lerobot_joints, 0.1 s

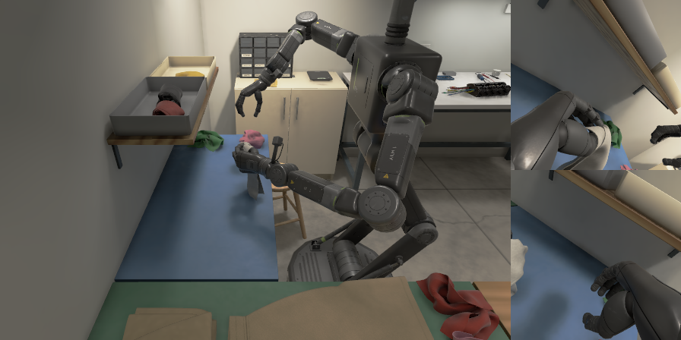R joints 111 58 -125 125 45 -43 85, 447 -176 1022, 7 21 -97, 99 14 10, 37, tips 14 21 124, 21 73 125, 4 73 125, -13 73 122, -28 75 109. L joints 26 47 -54 106 30 0 104, 460 57 993, 9 -99 -12, -100 -9 0, 0, tips 16 -44 122, 21 -58 125, 4 -56 124, -13 -54 122, -27 -56 109. Torso joints 369. Base. Camera 430 1033 1538, -1 -84 -55, -100 1 0
{"right_j1.pos": 110.8, "right_j2.pos": 58.1, "right_j3.pos": -125.2, "right_j4.pos": 125.1, "right_j5.pos": 45.4, "right_j6.pos": -42.9, "right_j7.pos": 84.8, "right_grip.pos": 38, "right_thumb_x.pos": 14.4, "right_thumb_y.pos": 21.3, "right_thumb_z.pos": 124.1, "right_index_x.pos": 21.0, "right_index_y.pos": 72.8, "right_index_z.pos": 125.2, "right_middle_x.pos": 3.7, "right_middle_y.pos": 73.0, "right_middle_z.pos": 125.2, "right_ring_x.pos": -12.7, "right_ring_y.pos": 73.5, "right_ring_z.pos": 121.5, "right_little_x.pos": -27.7, "right_little_y.pos": 75.2, "right_little_z.pos": 109.1, "left_j1.pos": 25.7, "left_j2.pos": 47.2, "left_j3.pos": -53.6, "left_j4.pos": 106.4, "left_j5.pos": 29.6, "left_j6.pos": 0.0, "left_j7.pos": 104.1, "left_grip.pos": 0, "left_thumb_x.pos": 16.0, "left_thumb_y.pos": -43.8, "left_thumb_z.pos": 121.8, "left_index_x.pos": 21.2, "left_index_y.pos": -58.0, "left_index_z.pos": 124.7, "left_middle_x.pos": 4.5, "left_middle_y.pos": -56.0, "left_middle_z.pos": 123.9, "left_ring_x.pos": -12.7, "left_ring_y.pos": -53.8, "left_ring_z.pos": 121.5, "left_little_x.pos": -27.3, "left_little_y.pos": -55.7, "left_little_z.pos": 109.1, "t1.pos": 368.9, "forward.pos": 0.0, "left.pos": 0.0, "turn_left.pos": 0.0}

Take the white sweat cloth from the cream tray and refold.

{"right_j1.pos": 110.8, "right_j2.pos": 58.1, "right_j3.pos": -125.3, "right_j4.pos": 125.1, "right_j5.pos": 45.4, "right_j6.pos": -42.9, "right_j7.pos": 84.8, "right_grip.pos": 38, "right_thumb_x.pos": 14.6, "right_thumb_y.pos": 21.0, "right_thumb_z.pos": 124.1, "right_index_x.pos": 21.0, "right_index_y.pos": 72.5, "right_index_z.pos": 125.2, "right_middle_x.pos": 3.7, "right_middle_y.pos": 72.7, "right_middle_z.pos": 125.2, "right_ring_x.pos": -12.7, "right_ring_y.pos": 74.0, "right_ring_z.pos": 121.5, "right_little_x.pos": -27.6, "right_little_y.pos": 75.2, "right_little_z.pos": 109.1, "left_j1.pos": 29.5, "left_j2.pos": 45.7, "left_j3.pos": -57.4, "left_j4.pos": 100.8, "left_j5.pos": 30.2, "left_j6.pos": 2.9, "left_j7.pos": 104.4, "left_grip.pos": 0, "left_thumb_x.pos": 16.8, "left_thumb_y.pos": -49.5, "left_thumb_z.pos": 119.6, "left_index_x.pos": 20.7, "left_index_y.pos": -51.9, "left_index_z.pos": 122.6, "left_middle_x.pos": 4.6, "left_middle_y.pos": -54.4, "left_middle_z.pos": 123.2, "left_ring_x.pos": -12.7, "left_ring_y.pos": -54.4, "left_ring_z.pos": 121.5, "left_little_x.pos": -27.2, "left_little_y.pos": -55.7, "left_little_z.pos": 109.1, "t1.pos": 368.8, "forward.pos": 0.1, "left.pos": 0.0, "turn_left.pos": 0.0}
